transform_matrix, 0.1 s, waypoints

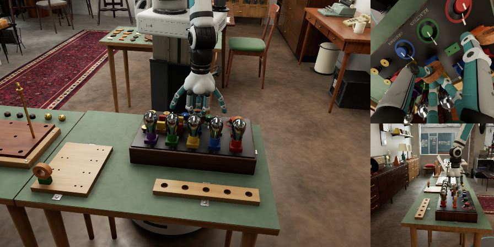R 434 232 153, -2 -1 -100, 98 19 -2, 11, tips 0 -13 145, 90 -29 145, 6 12 144, -6 12 144, -89 -29 145. Base. Camera 1265 424 633, -82 -23 -53, -29 96 3
matrix: -0.194 0.981 -0.017 0.434 0.981 0.194 -0.012 0.232 -0.008 -0.018 -1.000 0.153; gripper: 0.011; thumb: 0.000 -0.013 0.145; index: 0.090 -0.029 0.145; middle: 0.006 0.012 0.144; ring: -0.006 0.012 0.144; little: -0.089 -0.029 0.145
base: 0.000 0.000 0.000

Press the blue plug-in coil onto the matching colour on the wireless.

matrix: -0.194 0.981 -0.019 0.434 0.981 0.194 -0.014 0.232 -0.010 -0.022 -1.000 0.155; gripper: 0.018; thumb: 0.000 0.019 0.117; index: 0.089 -0.029 0.145; middle: -0.010 -0.013 0.123; ring: 0.010 -0.013 0.123; little: -0.090 -0.029 0.145
